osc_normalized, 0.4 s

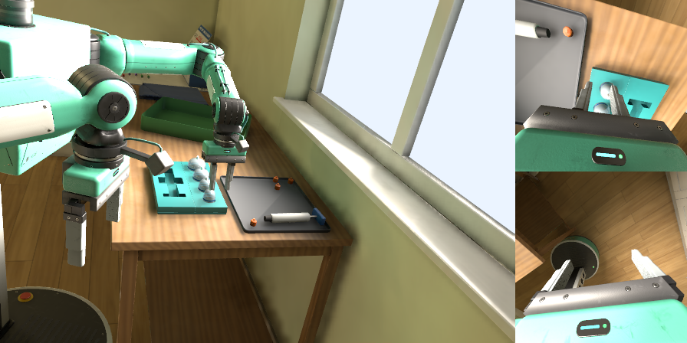R 421 -396 242, 0 0 -100, 0 -100 0, 110. L 523 160 81, 4 -8 -100, -90 -44 0, 33. Base. Camera 653 -928 633, -3 91 -41, 98 11 18

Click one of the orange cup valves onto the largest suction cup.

[0.003, -0.004, -0.003, 0.000, 0.000, 0.000, -1.00, 0.513, -0.187, -0.011, 0.104, 0.055, 0.000, 0.40, 0.000, 0.000, 0.000]
